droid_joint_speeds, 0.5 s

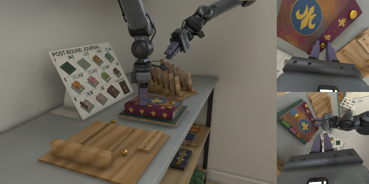R joints 5 75 -44 131 -21 0 133, 337 -145 1061, 30 79 -54, 16 52 84, 13. L joints 84 0 -131 88 -49 -5 -152, 391 12 894, 0 0 -100, -50 87 0, 24. Torso joints 661. Base. Camera 23 872 1220, 39 -87 -29, -91 -41 -1

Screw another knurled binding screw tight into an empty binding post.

[0.00, 0.00, 0.00, 0.00, 0.00, 0.00, 0.00, 0.86, -0.16, 0.11, 0.24, -0.05, -0.21, -0.14, 0.98, 0.75, 0.000, 0.000, 0.000, 0.000]
